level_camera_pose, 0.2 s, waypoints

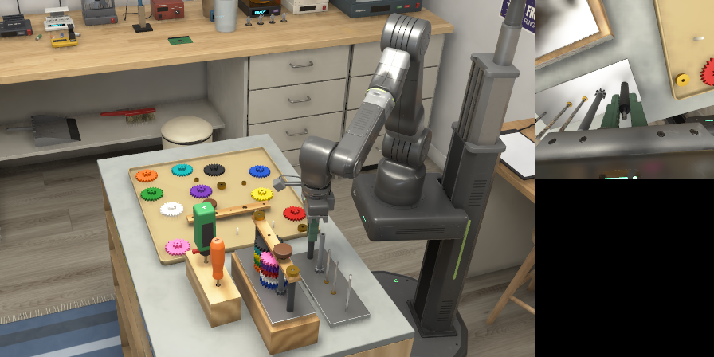R 139 995 1289, 0 100 0, -10 0 100, 14. Base. Camera 1084, 2 55 84, 100 -3 0
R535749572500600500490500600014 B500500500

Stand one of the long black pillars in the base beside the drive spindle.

R535749572501600500490500600034
